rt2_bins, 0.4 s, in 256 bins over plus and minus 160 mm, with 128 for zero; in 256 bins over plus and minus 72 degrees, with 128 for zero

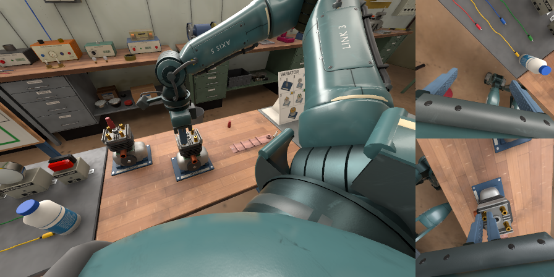R 385 -198 180, 0 0 -100, 92 -39 0, 10. L 391 391 259, -1 0 -100, 21 -98 0, 110. Base. Head -40 45. Camera 91 -52 497, 54 -46 -71, -64 -77 0

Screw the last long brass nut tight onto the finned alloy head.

0 128 128 128 128 128 129 208 128 128 128 128 128 128 0 128 128 128 128 128
